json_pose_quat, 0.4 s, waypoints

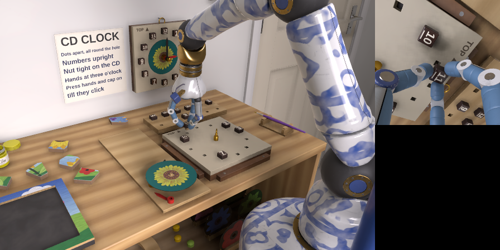R 503 65 66, 5 -1 -100, 100 2 5, 18, tips 0 -15 146, 16 9 146, -16 9 146. Base. Camera -166 559 489, 71 -53 -46, -58 -81 3
{"arm": {"position": [0.503, 0.065, 0.066], "rotation": [0.023, 0.701, 0.712, 0.014], "gripper": 0.018, "thumb": [0.000, -0.015, 0.146], "index": [0.016, 0.009, 0.146], "middle": [-0.016, 0.009, 0.146]}, "base": [0.000, 0.000, 0.000]}

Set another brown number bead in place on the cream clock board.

{"arm": {"position": [0.502, 0.063, 0.056], "rotation": [0.038, 0.701, 0.712, 0.023], "gripper": 0.003, "thumb": [0.000, -0.014, 0.145], "index": [0.010, 0.008, 0.144], "middle": [-0.009, 0.007, 0.143]}}
